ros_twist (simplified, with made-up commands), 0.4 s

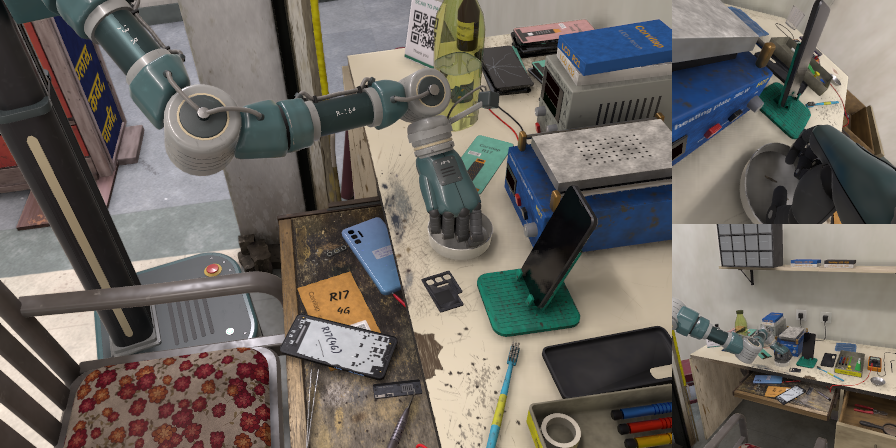R 518 -519 72, 4 -3 -100, -5 -100 3, 17, tips 17 24 106, 17 70 108, 6 43 73, -9 40 65, -21 40 58. Camera 164 -1154 772, 18 71 -68, 94 -32 -9

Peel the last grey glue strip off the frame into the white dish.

twist: {linear: {x: -0.015, y: -0.007, z: 0.081}, angular: {x: 0.00, y: 0.00, z: 0.00}}
gripper: {position: 0.018}
thumb: {thumb_x: 0.000, thumb_y: 0.000, thumb_z: 0.000}
index: {index_x: 0.000, index_y: 0.000, index_z: 0.000}
middle: {middle_x: 0.000, middle_y: 0.000, middle_z: 0.003}
ring: {ring_x: 0.000, ring_y: 0.000, ring_z: 0.000}
little: {little_x: 0.000, little_y: -0.003, little_z: 0.002}
